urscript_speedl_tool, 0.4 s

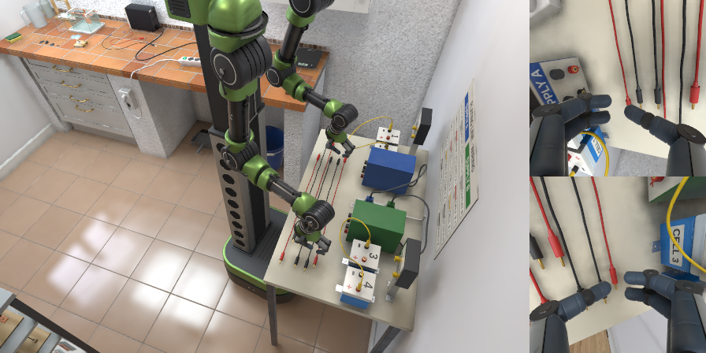R 139 1119 609, 31 95 -8, 86 -31 -40, 15, tips 0 -17 130, 12 16 130, -12 15 130. L 297 1092 1057, 33 94 -10, -74 32 59, 16, tips 0 17 130, 12 -16 131, -12 -16 131. Base. Camera 1180, -3 76 65, 100 4 0

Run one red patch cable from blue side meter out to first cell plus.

speedl(in_tool([-0.015, -0.008, 0.048, 0.30, -0.06, -0.13]), a=5) # right
rq_move(224) # right
set_thumb([0.000, 0.000, 0.000]) # right
set_index([0.000, 0.000, 0.000]) # right
set_middle([0.000, 0.000, 0.000]) # right
speedl(in_tool([0.031, 0.005, 0.043, -0.08, 0.05, -0.52]), a=5) # left
rq_move(223) # left
set_thumb([0.000, 0.000, 0.000]) # left
set_index([0.000, 0.000, 0.000]) # left
set_middle([0.000, 0.000, 0.000]) # left
set_base([0.000, 0.000, 0.000])
